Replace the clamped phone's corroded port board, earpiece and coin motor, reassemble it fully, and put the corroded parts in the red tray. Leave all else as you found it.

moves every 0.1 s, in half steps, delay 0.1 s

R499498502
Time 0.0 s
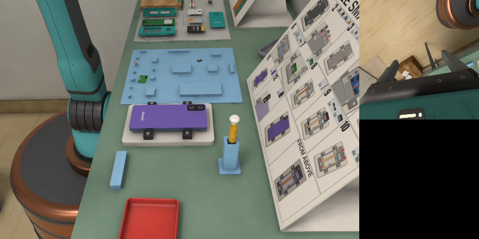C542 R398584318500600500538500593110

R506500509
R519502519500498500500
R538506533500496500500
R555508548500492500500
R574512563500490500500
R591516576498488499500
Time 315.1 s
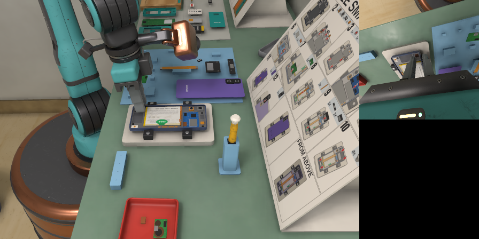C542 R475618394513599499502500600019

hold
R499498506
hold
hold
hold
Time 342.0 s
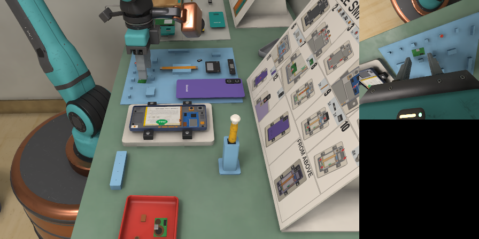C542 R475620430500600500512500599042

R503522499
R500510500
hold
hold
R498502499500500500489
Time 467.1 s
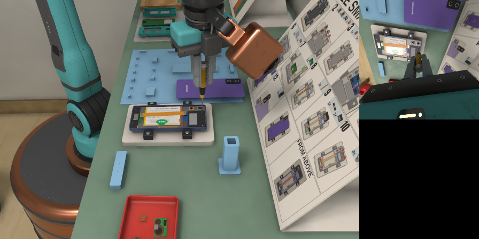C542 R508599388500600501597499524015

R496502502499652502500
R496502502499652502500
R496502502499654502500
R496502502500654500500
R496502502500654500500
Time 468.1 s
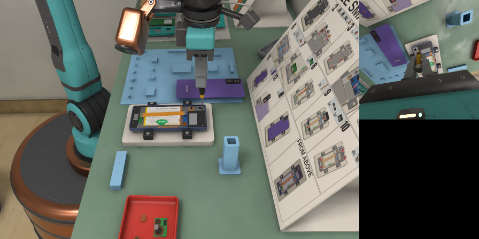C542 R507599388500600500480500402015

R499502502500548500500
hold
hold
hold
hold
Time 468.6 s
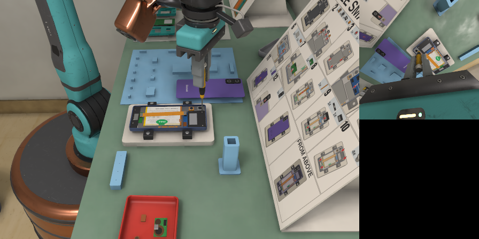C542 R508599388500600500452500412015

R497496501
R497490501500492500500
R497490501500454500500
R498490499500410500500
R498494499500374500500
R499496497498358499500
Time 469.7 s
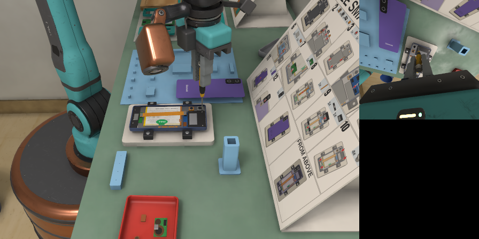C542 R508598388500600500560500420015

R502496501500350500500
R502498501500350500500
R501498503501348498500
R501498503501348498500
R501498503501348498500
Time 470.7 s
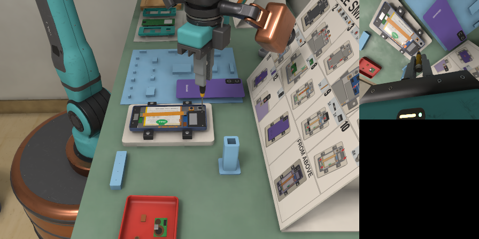C542 R509598388500600500545500589015

R498498503500348500500
R498498503500348500500
R496496502500350500500
R495496504502350501500
R495498504502348501500
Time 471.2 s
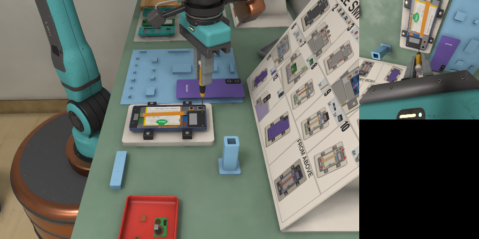C542 R509598389500600499448501586015

R494498501502348501500
R494498501500348500500
R496498500499348502500
R496498500499348502500
R496498500499368502500
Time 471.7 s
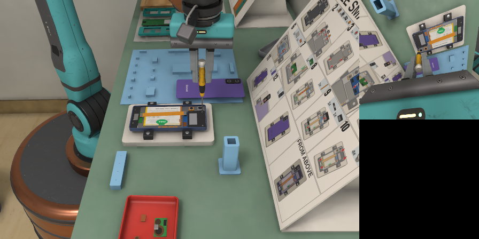C542 R508597389501600500400501502015

R497500501500412500500
R497504501500454500500
R499506502
R499508502
hold
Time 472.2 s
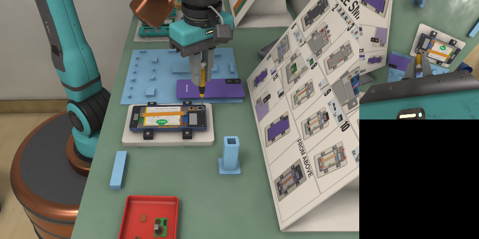C542 R508598389500600500416500446015

hold
hold
R499502502500546500500
R499504502500590500500
R501504503500630500500
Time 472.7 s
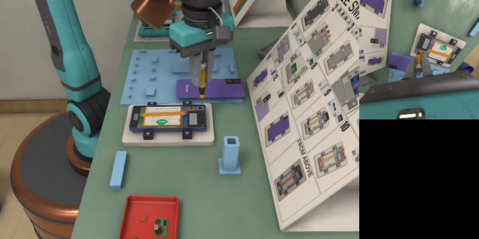C542 R508599389500600500412500453015

R502504501500646500500
R502504501500650500500
R502504501500652500500
R500504500500652500500
R500504500498654499500
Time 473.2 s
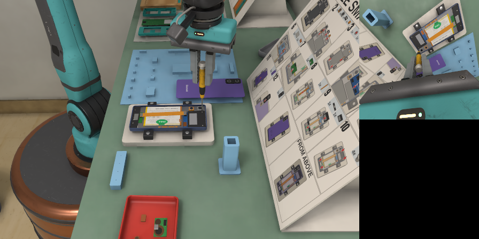C542 R508599389500600500410499544015

R500504500498654499500
R501504498498654499500
R501504498500654500500
R499504497500654500500
R499504497500654500500
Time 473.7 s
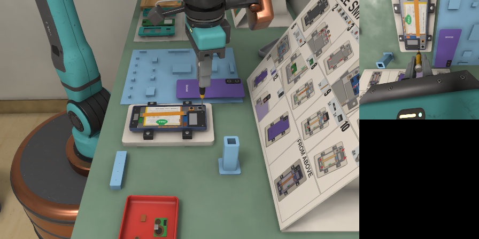C542 R509599389500600500490500600015

R498504499498654499500
R498504499498652499500
R497504498498652499500
R497504498500652500500
R497504498500654500500
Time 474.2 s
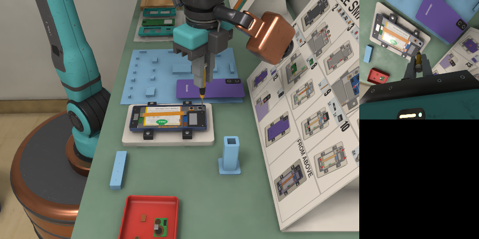C542 R508599388500600501579499561015

R496504500499654502500
R496504500499654502500
R496504500499654502500
R496504500499654502500
R496504502499654502500
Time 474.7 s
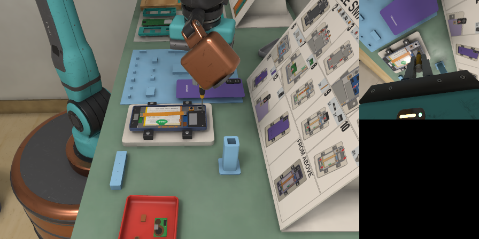C542 R508599388501600500594499465015

R496504502499654502500
R496504502499654502500
R496504502502654501500
R498504503502654501500
R498504503500652500500
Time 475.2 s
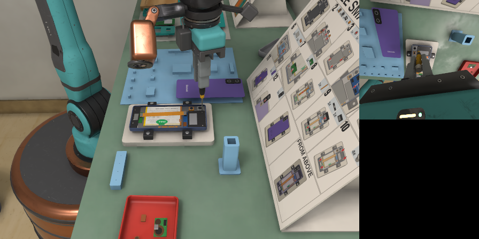C542 R508599388500600500520500402015

R498504503500632500500
R499504502500590500500
hold
hold
hold
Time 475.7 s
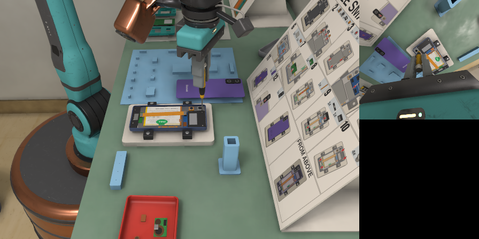C542 R508599388500600500454500411015

hold
hold
R497496501
R497490501500494500500
R498488499500456500500
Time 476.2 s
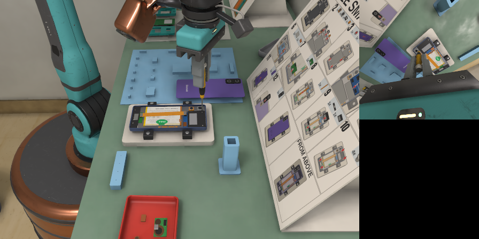C542 R508599388500600500452500412015

R498490499500412500500
R498494499500376500500
R498496499498358499500
R500496500498352499500
R501496498498350499500
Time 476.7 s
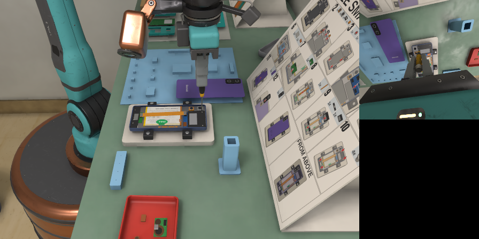C542 R507598388500600500514501401015

R503498499498348499500
R503498499500348500500
R502498501500348500500
R502498501500348500500
R501498503499348497500
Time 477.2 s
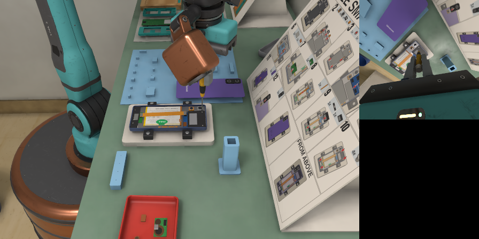C542 R508598388499600500591501459015

R501498503499348497500
R501498503501350498500
R501498503500350500500
R500498504500348500500
R500498504500348500500
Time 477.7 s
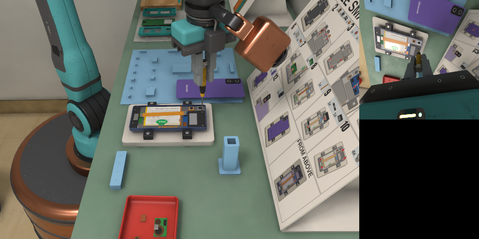C542 R509598388500600500583500556015

R499496506501348498500
R500498504501348498500
R498498503500348500500
R498498503500348500500
R495498504500348500500
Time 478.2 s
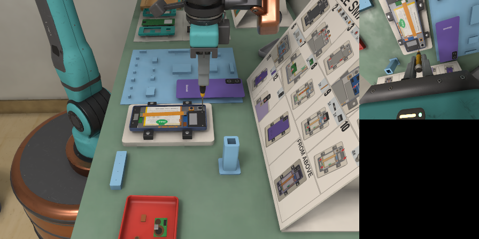C542 R509598388500600499496501600015

R495498504502348501500
R495498504502348501500
R496498502499348502500
R494498501499350502500
R494496501499350502500
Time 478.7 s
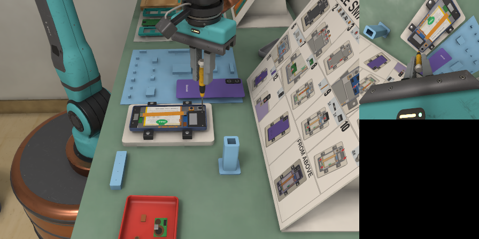C542 R508598389501600500413501550015

R496496500500348500500
R496498500500348500500
R496500500500368500500
R497502501499412502500
R497504501499454502500
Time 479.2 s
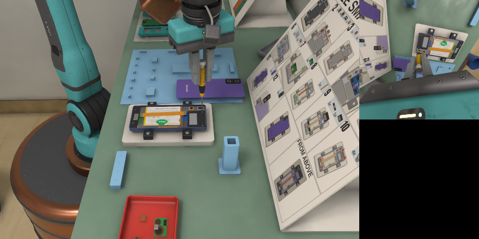C542 R508598389501600500410501457015

R499508502
R499510502500516500500
R501506503500562500500
R501504503500604500500
R502504501500634500500
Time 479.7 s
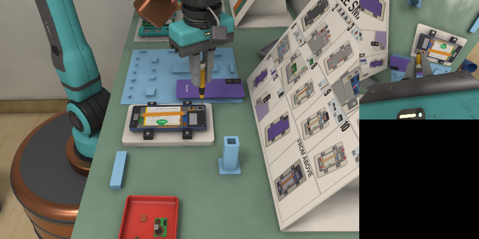C542 R508599389500600500409500459015

R502504501500646500500
R502504501501652498500
R502504501501654498500
R502504501499654497500
R500504500498654499500
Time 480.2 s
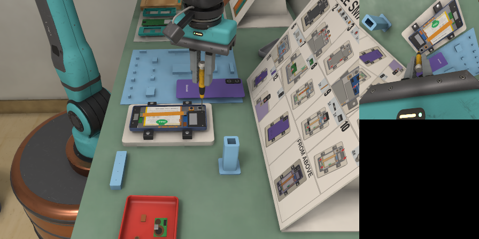C542 R508599389500600500414499552015

R500504500498654499500
R501504498500654500500
R501504498500654500500
R499504497500654500500
R499504497498654499500
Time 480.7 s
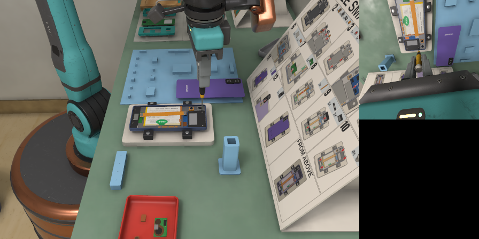C542 R509599389500600501499499600015

R498504499498654499500
R498504499497652501500
R497504498497652501500
R497504498499654502500
R497504498500654500500
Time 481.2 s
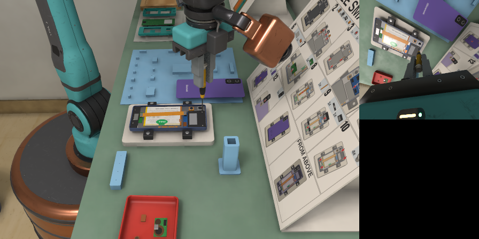C542 R508599388500600500584500555015

R496504500500654500500
R496504500499654502500
R496504500499654502500
R497504501499654502500
R496506502499654502500
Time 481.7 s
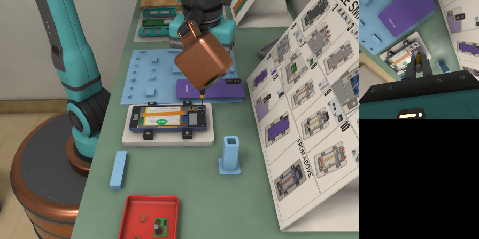C542 R508599388501600500591500457015

R496506502499654502500
R496504502500654500500
R496504502500654500500
R498506503502654501500
R498506503502650501500
